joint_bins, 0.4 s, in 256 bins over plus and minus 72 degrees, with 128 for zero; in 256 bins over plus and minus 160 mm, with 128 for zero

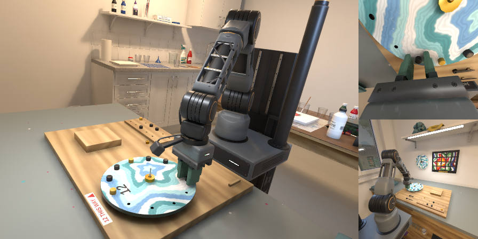R joints -22 28 105 0 47 23, 475 172 59, 0 0 -100, -1 -100 0, 26. Torso joints 486. Base. Camera 858 517 393, -64 -69 -33, -75 65 12

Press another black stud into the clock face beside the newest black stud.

136 115 139 128 130 120 70 128 128 128 128
